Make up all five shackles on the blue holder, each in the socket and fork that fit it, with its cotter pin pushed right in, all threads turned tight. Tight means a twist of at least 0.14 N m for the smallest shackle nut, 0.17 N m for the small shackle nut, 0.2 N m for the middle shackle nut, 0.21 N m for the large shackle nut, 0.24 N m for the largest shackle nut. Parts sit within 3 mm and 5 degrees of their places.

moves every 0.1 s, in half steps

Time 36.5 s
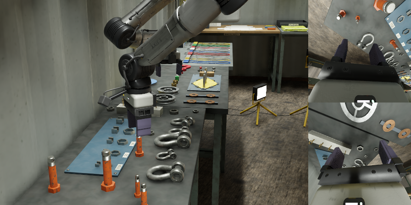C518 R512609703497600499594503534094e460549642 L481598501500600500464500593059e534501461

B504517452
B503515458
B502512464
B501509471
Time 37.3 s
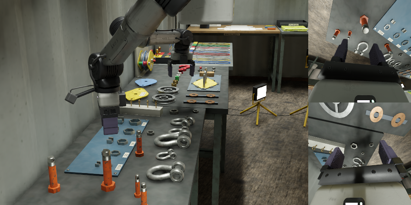C518 R524609699497600500598503519094e464549647 L463598504500600500479500598059e506501457

hold
hold
hold
hold
hold
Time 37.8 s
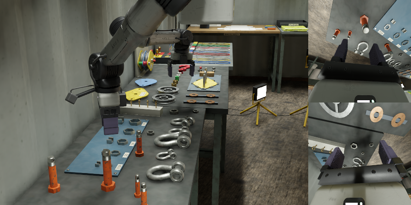C518 R524609699497600500598503519094e464549647 L463598504500600500479500598059e506501457

R500500502
R498500512502500500500
R494502527507498504500
R493502545511496506500e511518515
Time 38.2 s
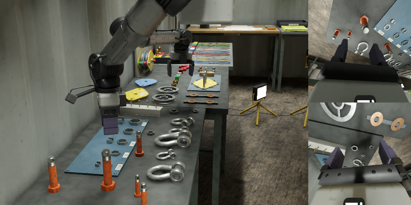C518 R524609703495600503598504520094e464550649 L463598504500600500479500598059e506501457

R489500565515496507500e516526520
R483496582518494510500e519530526
R480492598522492511500e522536533
R477486612526488511500e529540539
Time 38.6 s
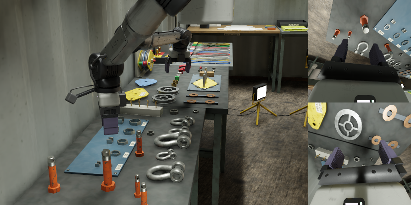C518 R520608721488598517596507526094e468556654 L463598504500600500479500598059e506501457

R471478623528484512500e534542544
R463468629528478512500e541544549
R457462630528474512500e548546553
R447454628528468512500e554548554
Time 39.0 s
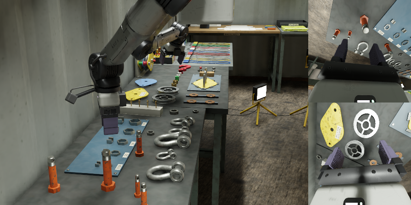C518 R513602745478592531591508541094e477565664 L463598504500600500479500598059e506501457

R439450620527464510500e560546557
R431448608525458507500e566544558
R424450591522454502500e572540558
R418458571515452499500e574536556
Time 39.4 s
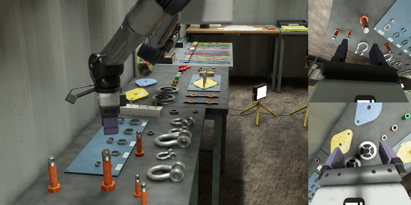C518 R497591770462585537572502570094e490574676 L463598504500600500479500598059e506501457

R414470550509448494500e578532557
R414484529506448489500e581528555
R421500508501448486500e579522551
R430514492498452481500e577516551
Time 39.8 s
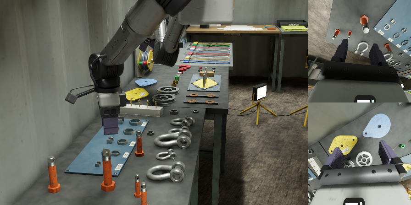C518 R480588775459588524541495591094e506580688 L463598504500600500479500598059e506501457

R443526480494458478500e576510546
R453534470493464476500e571506543
R464538464493470476500e566502538
R475540462495476476500e561500533
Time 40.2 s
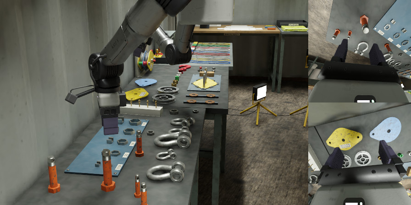C518 R471596769471595511517494598094e521581697 L463598504500600500479500598059e506501457

R484540460494482478500e553496529
R490540461494486478500e548496526
R495538464496490481500e540496523
R501536467497492483500e535496517
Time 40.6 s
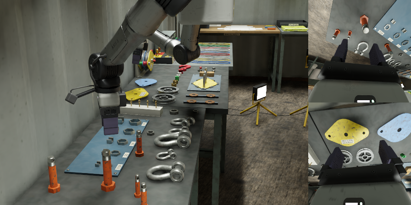C518 R469604761486599506507495600094e531581703 L463598504500600500479500598059e506501457

R504530470498494487500e528494512
R505524476498496489500e522496511
R504518482498498491500e514496509
R502510490499498496500e509498506
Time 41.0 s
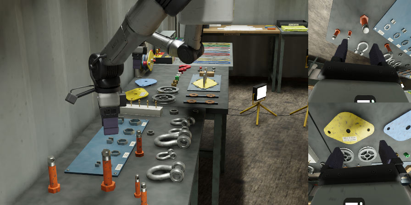C518 R470609756493600504504496600094e536580705 L463598504500600500479500598059e506501457

R501504496
hold
hold
hold
R493504484500500502460
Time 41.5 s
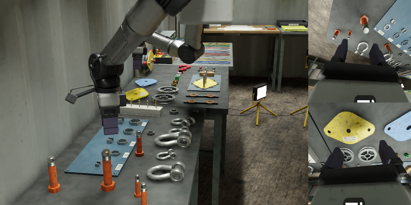C518 R470609756493600504504496600094e537580705 L463598504500600500479500598059e506501457

R483512462499500506460
R468526428498498510460
R455536403499498516500
R446540385498498520462
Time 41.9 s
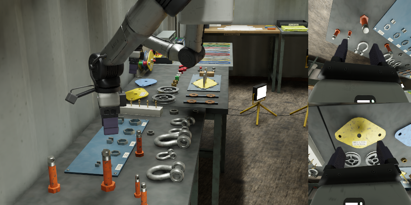C518 R465613745488599503503497600083e537584696 L463598504500600500479500598059e506501457

R443542378498498520500
R443542378498498520500e496522407
R443542378498498520500e495516407
R445542379498500520500
